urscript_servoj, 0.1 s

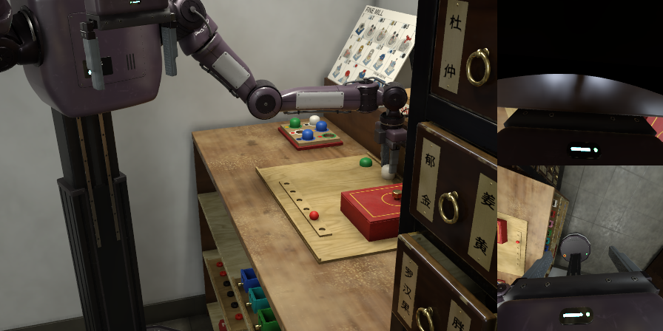R joints 148 9 -137 78 -77 62 140, 523 -125 1342, 0 0 -100, 0 -100 0, 110. L joints 22 32 53 54 -16 -92 23, 382 694 909, 0 0 -100, 91 -41 0, 38. Torso joints 852. Base. Camera 1257 -474 1521, -73 56 -39, 61 79 -4
servoj([2.5879, 0.1583, -2.3845, 1.3528, -1.3498, 1.0806, 2.4500]) # right
rq_move(0) # right
servoj([0.3925, 0.5528, 0.9246, 0.9374, -0.2841, -1.6008, 0.4048]) # left
rq_move(168) # left
set_torso([0.852])
set_base([0.000, 0.000, 0.0000])

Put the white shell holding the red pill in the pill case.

servoj([0.3952, 0.5541, 0.9239, 0.9409, -0.2840, -1.6068, 0.4049]) # left
rq_move(173) # left
set_base([0.000, 0.000, -0.0003])
